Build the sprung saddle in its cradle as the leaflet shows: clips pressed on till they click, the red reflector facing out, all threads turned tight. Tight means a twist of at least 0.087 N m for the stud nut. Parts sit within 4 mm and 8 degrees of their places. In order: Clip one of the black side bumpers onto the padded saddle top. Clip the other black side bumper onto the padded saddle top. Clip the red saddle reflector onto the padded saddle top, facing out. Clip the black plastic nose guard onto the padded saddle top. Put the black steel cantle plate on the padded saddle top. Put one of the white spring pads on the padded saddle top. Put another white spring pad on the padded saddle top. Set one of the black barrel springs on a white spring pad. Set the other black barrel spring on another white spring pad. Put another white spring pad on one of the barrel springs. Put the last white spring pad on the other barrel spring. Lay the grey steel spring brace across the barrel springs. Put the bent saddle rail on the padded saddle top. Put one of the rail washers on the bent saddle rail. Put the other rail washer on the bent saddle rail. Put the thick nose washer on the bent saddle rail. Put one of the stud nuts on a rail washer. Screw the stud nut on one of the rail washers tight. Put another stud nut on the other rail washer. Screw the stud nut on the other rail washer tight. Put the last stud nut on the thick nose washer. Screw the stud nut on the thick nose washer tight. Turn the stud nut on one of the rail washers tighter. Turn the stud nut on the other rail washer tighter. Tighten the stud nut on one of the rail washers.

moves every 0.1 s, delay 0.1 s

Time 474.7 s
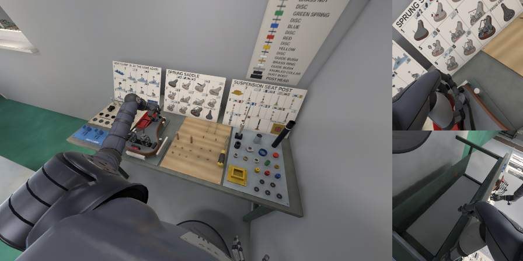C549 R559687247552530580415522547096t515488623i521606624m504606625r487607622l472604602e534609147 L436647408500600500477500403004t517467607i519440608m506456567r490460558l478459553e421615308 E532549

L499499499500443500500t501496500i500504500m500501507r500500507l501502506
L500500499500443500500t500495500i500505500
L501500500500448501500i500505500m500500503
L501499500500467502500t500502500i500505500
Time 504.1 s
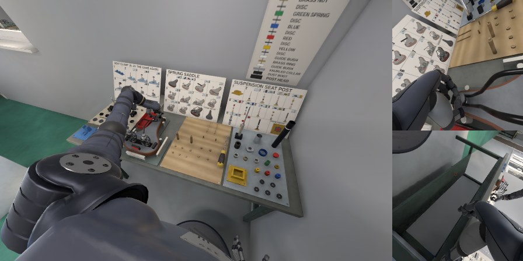C549 R559688247552530580415522548096t515488623i521606624m504606625r487607622l472604602e534609147 L437648409501600501403501475000t517465606i519444608m506456563r490458556l478458551e424594329 E532549

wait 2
L501500499t501496498i500503498
L501500499500498501500t499500500i500501500
L501500499500483501500t500502500i500498500
L500500499500466500500t500503501i500497500
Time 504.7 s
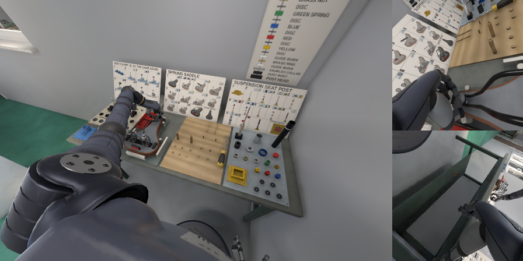C549 R559687247552530580415522547096t515488623i521606624m504606625r487607622l472604602e534609147 L437648409500600501404500471000t517466607i519445608m506456563r490458556l478458551e422597326 E532549

L499499499500455499500t501503500
L499498500500449499500t501501500i500496500m500500502r500501501l500501501e498536463
L499499500500446500500t501499499m500501506r500503503l500500503
L499500499500445500500i499498500m500500506r500501506l500501504e518529476
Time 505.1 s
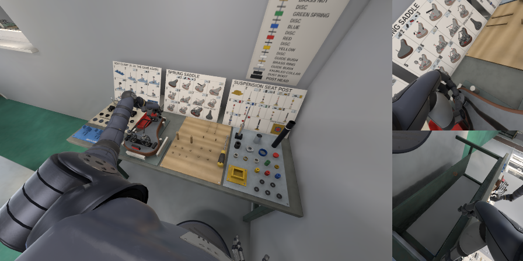C549 R559687247552530580415522548096t515488623i521606624m504606625r487607622l472604602e535609147 L437648409500600500444500417005t517468606i519441608m506456564r490459557l478458552e419611311 E532549

L499500499500445500500t500499500m500500506l500501503
L499501499500444500500m500500505r500500503l501503504
L499501499500443500500t500495500i501505500m500500505r500500505l501502505
L500501499500444501500
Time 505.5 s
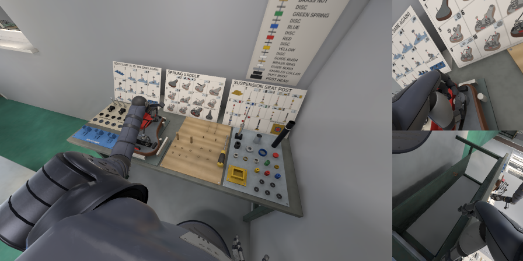C549 R559688247552530580415522548096t515488623i521606624m504606625r487607622l472604602e534609147 L436648408501600500522500402004t517467606i518439608m506457572r490460562l479460556e433620307 E532549

L501500499499451501500t500496500
L502500500499471501500t500503500i500501500
L501500501499496501500t501499498i500503498m500500499r500500499l500500499
L500501501499525501500t501497497i501505497m500500497r500500497l500500497
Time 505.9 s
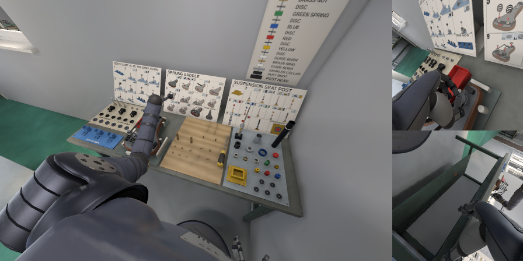C549 R559688247552530580415522548096t515488623i521606624m504606625r487607622l472604602e534609147 L436648408501600501570500429000t517465606i519443608m506456574r490460566l479461560e443620311 E532549

L500501501499546501500t500498498i500503498
L501501501500556501500t501496498i501504498m500500497r500500497
L501501501500558500500i500505498m500500497r500500497l501499498
L501500500500558499500t501495498i501506498m500500497l501499498
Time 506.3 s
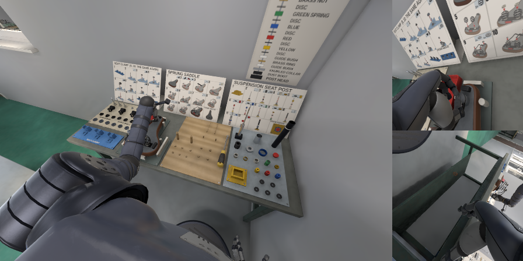C549 R559688247552530580415522548096t515488623i521606624m504606625r487607622l472604602e534609147 L437648409499600500512500401000t517465605i519443607m506456571r490460563l479461557e427618307 E532549

L502501500500557499500i501506497m500500497r500500497l501499498
L502501500500557500500t501494498i502507497m500500497r500500497l500500498e484473523
L503501500500555500500t501493497i501507496m500500497l500500498
L503501500500552499500m500500497r500499498l500500498
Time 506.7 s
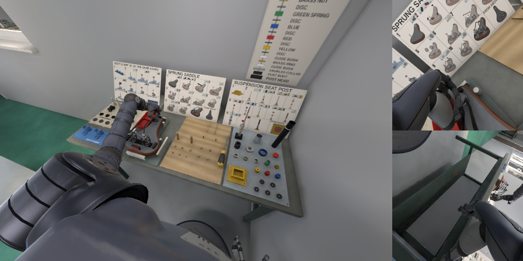C549 R559688247552530580415522548096t515488623i521606624m504606625r487607622l472604602e535609147 L437648409499600500442500418000t517465606i519444608m506456567r490460560l479460554e419609313 E532549

L503501499500547499500m500500497
L502500499500534499500t501496498i501503498m500500499
L502500499500517500500t500499500i501500500m500500502r500501501l500500501
L501500499500494500500t500501500i500498500m500500502
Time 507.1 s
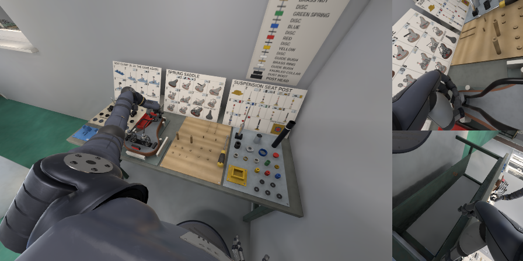C549 R559687247552530580415522547096t515488623i521606624m504606625r487607622l472604602e534609147 L437648408501600500403501474000t517465606i519444607m506456564r490459558l479460553e424594329 E532549

L500500500500472500500t500503500i500497500m500500502
L499499500500458500500
L499499500500451500500e488533460
L499499500501449500500t500499500i499498500m500500504r500500502l500500502
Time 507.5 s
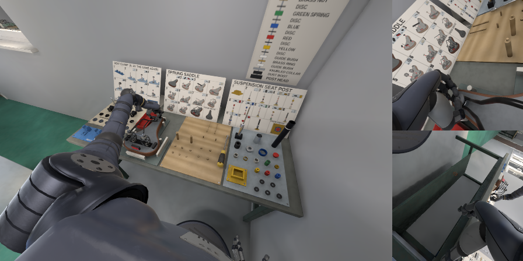C549 R559687247552530580415522548096t515488623i521606624m504606625r487607622l472604602e534609147 L437648409500600500423500436004t517468606i519442607m506456567r490460559l478460554e418606316 E532549

L499499499501447500500m500500505l500500503e506527472
L499499499500446500500t501499500m500500505
L499500499500445500500m500500502r500500502
L499500500500443500500t501499500i500501500m500500503r500500505l501501504
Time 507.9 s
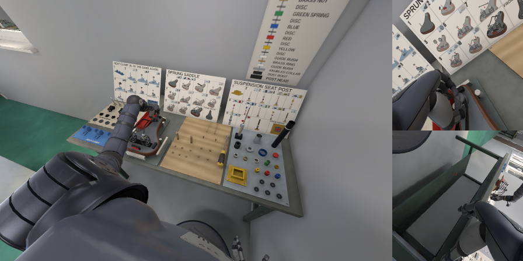C549 R559688247552530580415522548096t515488623i521606624m504606625r487607622l472604602e534609147 L437648408501600500481500402004t517467606i518440607m506456571r490460561l478460556e420614308 E532549

L500501499500443501500t500496501i500504501
L500501499500445501500
L500500499500461501500i501505500
L501500500499482501500t500502499i500501499
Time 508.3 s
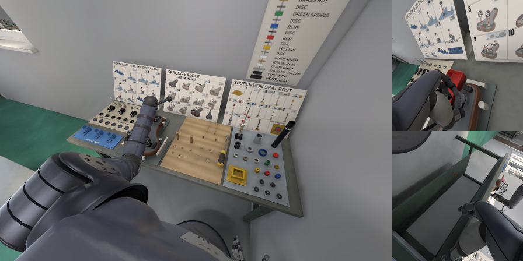C549 R559688247552530580415522548096t515488623i521606624m504606625r487607622l472604602e534609147 L436648408502600501559500419000t517464607i518442608m506456574r490460566l479461560e437620310 E532549

L500501501499511501500t501500498i501503498r500500499l500500499
L500501501499538501500t501498498i501504498m500500497r500500498l500500497
L500501500500553501500i501504498r500500497
L501500501500557501500i500505498m500500497r500500497
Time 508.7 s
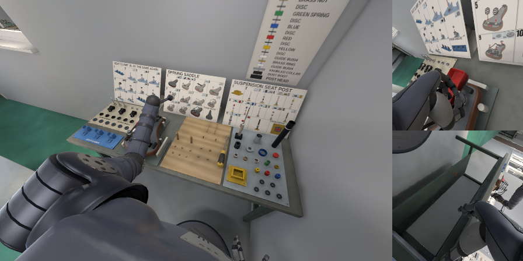C549 R559688247552530580415522548096t515488623i521606624m504606625r487607622l472604602e534609147 L436648408500600500542500409000t518465606i519443608m506456572r490460565l479461558e431619308 E532549

L501501501500557500500t500496498m500500497r500500497l500500497
L502501500500556500500t500495497i501506497m500500497r500500497
L502501500500555500500t501494497i501507497m500500497e480476516
L502501500500554499500m500500497r500499498l501499498
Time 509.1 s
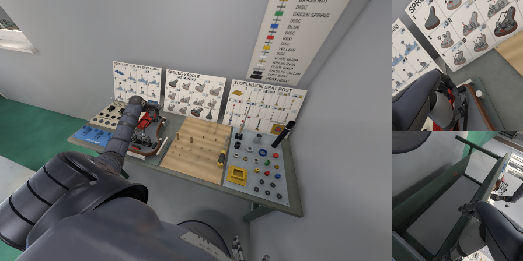C549 R559688247552530580415522547096t515488623i521606624m504606625r487607622l472604602e534609147 L437648409499600500462500408000t517464606i519443608m507456569r491460561l479461555e417610311 E532549

L502500500500552499500t502493497i501507497m500500497r500499498l501499498
L502500500500549500500t502492496m500500497r499499498l501499498
L502501500501544500500m500500497r499499498l500499498
L502500500501528499500
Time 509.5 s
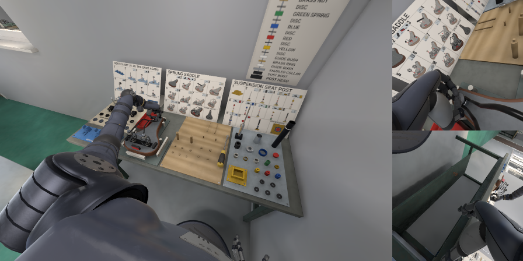C549 R559687247552530580415522547096t515488623i521606624m504606625r487607622l472604602e535609147 L437648409500600500413500451000t517465606i519444608m507456565r491459559l479460553e419600322 E532549

L501500500500511500500
Lm500499499r500499498l500499499
hold
hold
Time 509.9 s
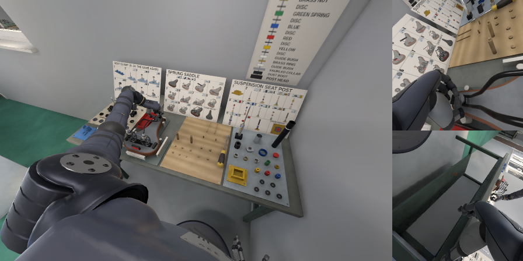C549 R559688247552530580415522548096t515488623i521606624m504606625r487607622l472604602e534609147 L438648409500600500403500474000t517465606i519444608m507455563r490458556l478458551e423594329 E532549

hold
hold
hold
hold
hold
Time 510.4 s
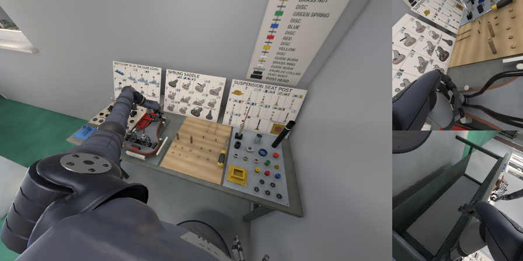C549 R559688247552530580415522548096t515488623i521606624m504606625r487607622l472604602e534609147 L438648409500600500403500474000t517465606i519444608m507455563r490458556l478458551e423594329 E532549

hold
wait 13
L501500500500501500500t502495498i501503498r500499500
L501500500500498500500t500501500i500501500r500500499
L500500500500482500500t500502500i500498500r500501500
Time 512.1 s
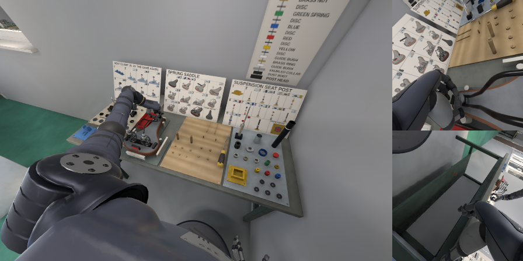C549 R559688247552530580415522548096t515488623i521606624m504606625r487607622l472604602e534609147 L438648409500600500403500475000t517465606i519444608m507455563r490458556l478458551e423593329 E532549

L499499500500465500500t500503500i499497500r500501500
L499498499501455500500e486537460
L499498499501449500500t501500500i499496500m500501503r500501502l500501502e499538462
L498499500500446500500m500501507r500501505l501502503
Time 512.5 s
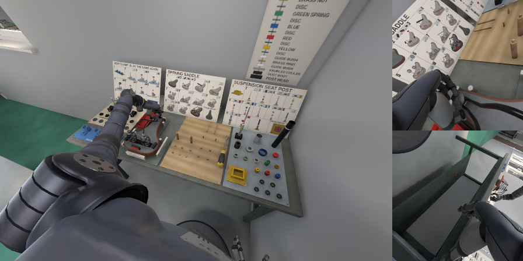C549 R559687247552530580415522548096t515488623i521606624m504606625r487607622l472604602e535609147 L438648409500600500428500430005t517468606i518442608m507455563r490459556l478458551e418608314 E532549

L498499500500445500500i500498500m500502507l501503504e514527477
L499500500501445500500t500499500m500500506
L499501499500444501500m500500502r500500502l500502503
L499500499500443501500t500495500i500505500m500499504r500500505l500500505
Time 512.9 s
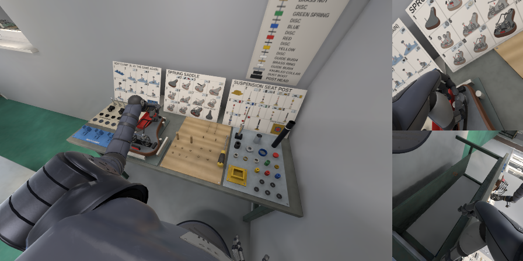C549 R559688247552530580415522548096t515488623i521606624m504606625r487607622l472604602e534609147 L437648408501600500491500400003t517467606i518439608m507457570r490460561l479461555e423616307 E532549

L500500499500444501500t500496500
L501500499500451501500i500505500
L501500500500471501500t500502500i500501500
L500500500499496501500t501500498i501503498l500500499
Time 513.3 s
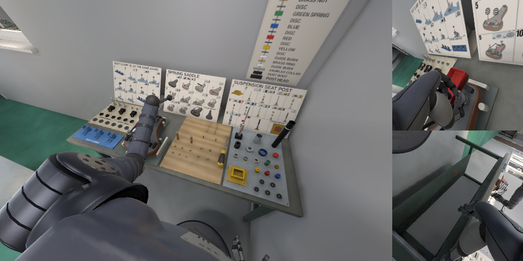C549 R559688247552530580415522548096t515488623i521606624m504606625r487607622l472604602e534609147 L436648408501600501569500427000t517464607i518443609m507456574r490460566l479461560e442620311 E532549

L500501501499525501500t501496497i501506496m500500497r500500497l501500497
L500501501500546501500t501498498i501504497
L500501501500556501500t501496499i501505498m500500497r500500497
L501501501500558501500i501506497m500500497r500500497l500500497
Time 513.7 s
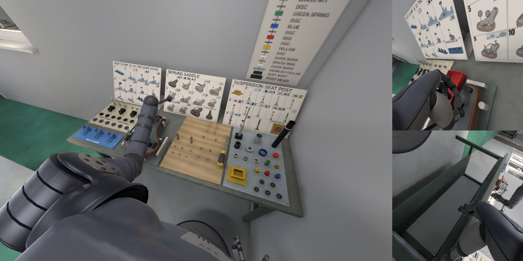C549 R559688247552530580415522548096t515488623i521606624m504606625r487607622l472604602e534609147 L436648408501600500542500409000t517464605i518443608m507456572r490460564l479461558e435620308 E532549

L502500501500557500500t501495498m500500497
L502501501500555500500t501494498i501507497m500500497r500500497
L502501500500555499500t501493497i501508496m500500497r500500497l500499498e485474521
L503501500500555499500m500500497
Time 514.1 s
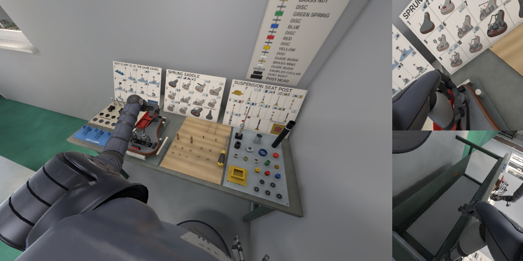C549 R559687247552530580415522547096t515488623i521606624m504606625r487607622l472604602e535609147 L437648409499600500453500412000t517464606i518443608m507456568r490460560l479461555e418609312 E532549

L503501500500552499500
L503501500500548500500i502508496m500500497r500499498l500499498
L503501499501536500500t501496498i501504498m500500499r500500499l500500499
L502501499501518500500t499500500i500500499m500500501r500500501l500500501
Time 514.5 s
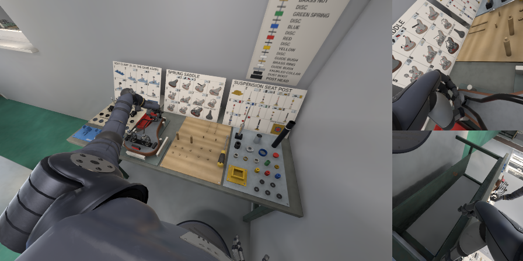C549 R559688247552530580415522548096t515488623i521606624m504606625r487607622l472604602e534609147 L437648409500600500406500466000t518465606i519444608m507456564r491460558l479460552e423595328 E532549

L501501499500496500500t499501500i499498500
L500501500499474500500t499502500i499497500r500500501
L500500500499459500500t500502500
L500499500500451500500i499497500m500500501e494537461
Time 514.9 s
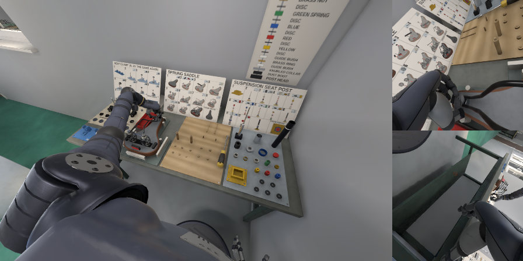C549 R559688247552530580415522548096t515488623i521606624m504606625r487607622l472604602e534609147 L437648409500600500412500452003t517467606i518442608m507456566r491460559l478460554e418602320 E532549

L499498499501447500500t501499500i500498500m500500504r500500502l500501502e507538465
L498499499501445500500m499500506l501502503
L498499500500444500500m499500506r499499504e522527481
L498500500500443500500m500500502r499500504l501501502
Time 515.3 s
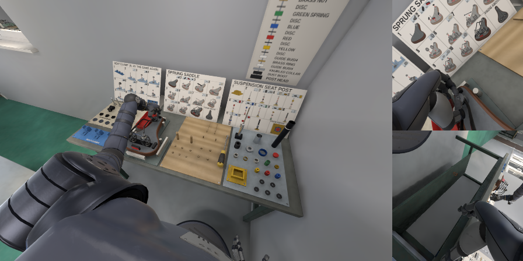C549 R559688247552530580415522548096t515488623i521606624m504606625r487607622l472604602e534609147 L437648408500600500472500404003t517466606i518439608m506456570r491460561l479461556e423616308 E532549

L499501500500442500500t500498501i500503500m500500503r500500505l500499503
L500500499500443501500t500496501i501506500r500500503
L500500499500445501500
L500500499500462502500t500497500i501506500
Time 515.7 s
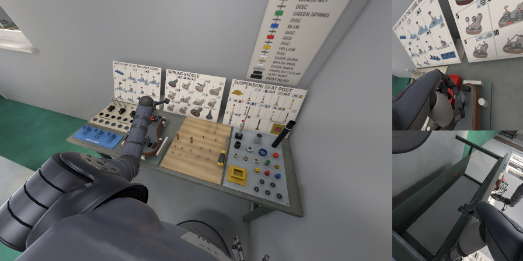C549 R559687247552530580415522548096t515488623i521606624m504606625r487607622l472604602e534609147 L436648408502600501552500415000t518464607i519442609m506456574r490460566l479461559e441621310 E532549

Lt500501498i500502498
L500501500499514501500t501498497i501505497m500500498r500500499l500500499
L500501501499540500500t501494495i501507495m500500497r500500497l500500497
L501500501500554501500t501493496l501500497
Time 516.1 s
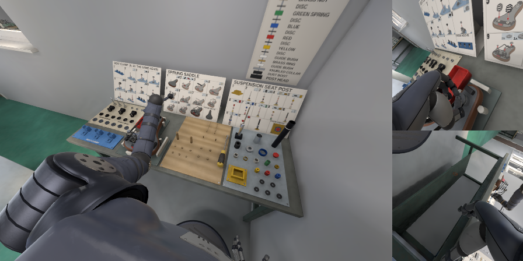C549 R559687247552530580415522547096t515488623i521606624m504606625r487607622l472604602e534609147 L436648408500600501564500423000t517465606i519443608m506456574r490460566l479461559e443621310 E532549

L501500501500558501500t500492496i501508495m500500497r500500497
L502500501500558500500m500500497r500500497l501499498
L502500501500557499500t500493497m500500497l501499498
L503501500500557499500m500500497r500500497l500500498
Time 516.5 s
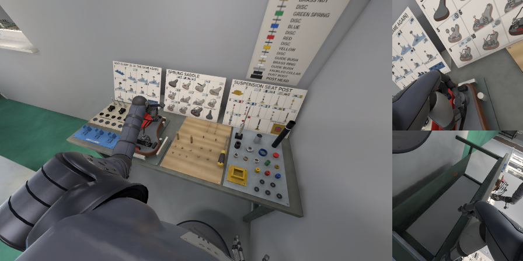C549 R559687247552530580415522548096t515488623i521606624m504606625r487607622l472604602e534609147 L437648409499600500488500401000t518464606i518443608m506456570r490460562l479461556e425617308 E532549

L503501500501557500500i502509496m500500497r500500497l500500498e492471528
L502501500501554500500
L502500500500549499500m500500497r500499497l500499498
L501500501500540499500
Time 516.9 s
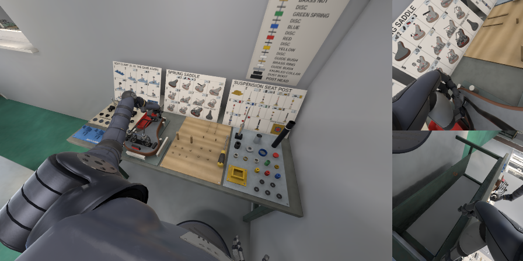C549 R559688247552530580415522548096t515488623i521606624m504606625r487607622l472604602e534609147 L437648409499600500415500448000t518465606i519444608m506456566r490460559l479460553e421601323 E532549

L501500501500523500500
Lm500499498r500499499l500499499
L500500500500501500500
hold
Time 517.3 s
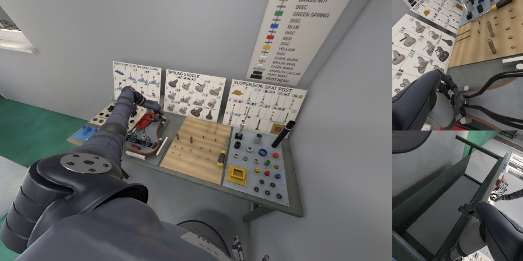C549 R559688247552530580415522548096t515488623i521606624m504606625r487607622l472604602e534609147 L438648408500600500403500475000t519465607i520445609m506456564r490459557l478459552e424595329 E532549

Lr499499499
hold
Lt499494497i500505497
Lt500499499i500501499r501500500
Lt500501500i500499500
Lt500503500i500497500
Lt500504500i500496500
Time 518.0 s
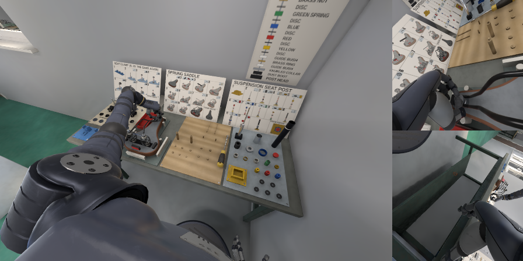C549 R559688247552530580415522548096t515488623i521606624m504606625r487607622l472604602e534609147 L438648408500600500403500475001t519466607i519444608m506455563r491458556l478458551e424595329 E532549

Lt500503500i500494500m500501502r500501502l500501501
Lt499500500i499496500m500501506r499501504l500502504
Lm500502507l500501503
L500500500500494500500m500501507r499501506l501501505
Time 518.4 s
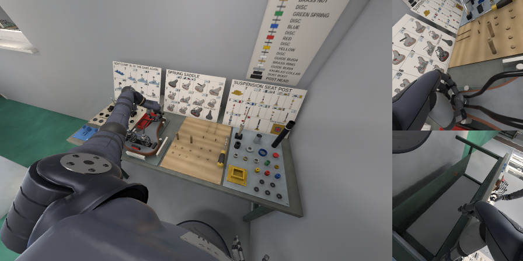C549 R559688247552530580415522548096t515488623i521606624m504606625r487607622l472604602e534609147 L438648408500600500403500475005t519468607i518438608m506457568r490459560l478460554e424595329 E532549

L500500501500478500500t499499500m500500506r500501505l501501504
L499499500500463500500i500501499r500501505l501501504
L498498499500454500500r500500502l500500502
L498499499500449500500r500500502l500500502e494532463
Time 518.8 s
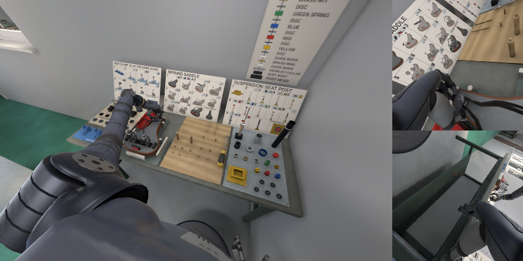C549 R559688247552530580415522547096t515488623i521606624m504606625r487607622l472604602e534609147 L437648409499600500426500433004t518467607i518439608m506457574r490460565l479461559e418605317 E532549

L500500499500447499500l500500501
L500500500501446499500
L500500499500446500500t500501500e526523487
L500500499500446500500
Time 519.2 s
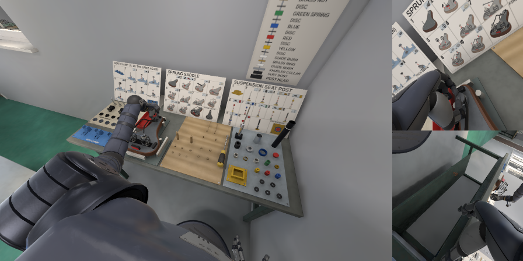C549 R559687247552530580415522547096t515488623i521606624m504606625r487607622l472604602e534609147 L436648408501600500495500400003t517466606i518439608m506457574r490460566l479461560e423616307 E532549

L501501499500447500500
L501501499499448501500
L501500499499449501500
L501500499499453501500t500496500i500504500
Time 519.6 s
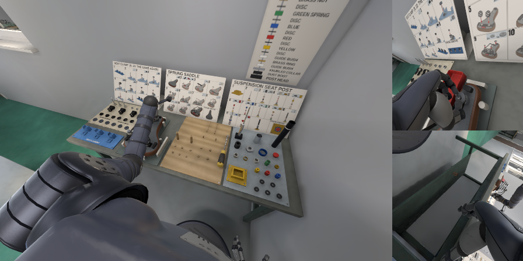C549 R559687247552530580415522548096t515488623i521606624m504606625r487607622l472604602e534609147 L436648408501600501566500425004t517467606i518439608m506457574r490460566l479461560e441620311 E532549

L501500499499471501500t500495500i500505500
L501500500499489501500
Li500505500
Lt500503500i500505500
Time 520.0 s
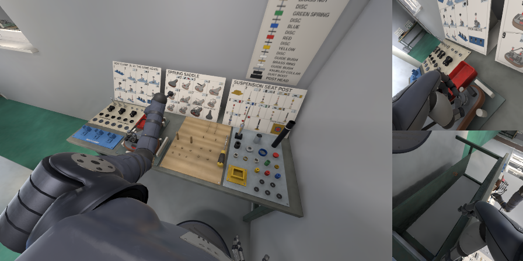C549 R559687247552530580415522548096t515488623i521606624m504606625r487607622l472604602e534609147 L436648408500600501583501445000t517464607i518443608m506457574r490460566l479461560e447618315 E532549

Lt501499498i501504498
L501500500t502488492i503512491m500500498r500500497l500500498
Lt503479486i505518485m500500497l501500497
Lt503477484i505521483m500500497r500500497
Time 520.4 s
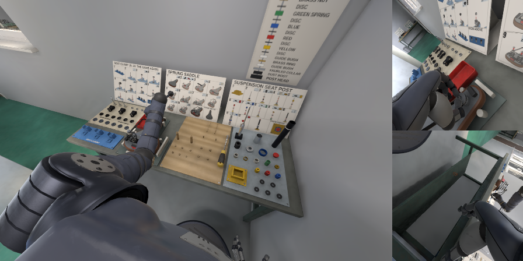C549 R559687247552530580415522548096t515488623i521606624m504606625r487607622l472604602e534609147 L436648407500600501583500445000t517465606i519444608m506457573r490460565l479461559e447618315 E532549

Lt504476483i506523482m500500497r500500497l501499497
Lm500500497r500500497
Lm500500497l500500498
Lm500500497r500500497l500500498
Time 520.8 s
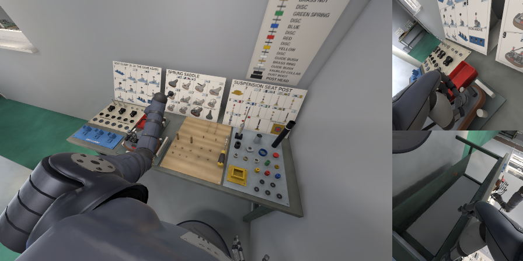C549 R559687247552530580415522548096t515488623i521606624m504606625r487607622l472604602e534609147 L436648407500600501583500445000t517464607i518444609m507457569r490460561l479460555e447618315 E532549

hold
Lm500500497r500499497l500499498
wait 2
Lm500499498r500499498l500499498
hold
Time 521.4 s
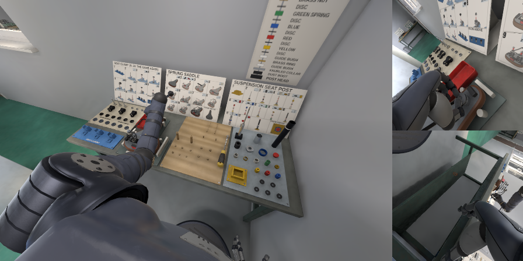C549 R559687247552530580415522548096t515488623i521606624m504606625r487607622l472604602e534609147 L436648407500600501583500445000t517464607i518444609m507456563r490459556l478459551e447618315 E532549

hold
Lm500499499r499498499
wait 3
L501500500500511500500
L501500501500521500500
L501500501500526500500
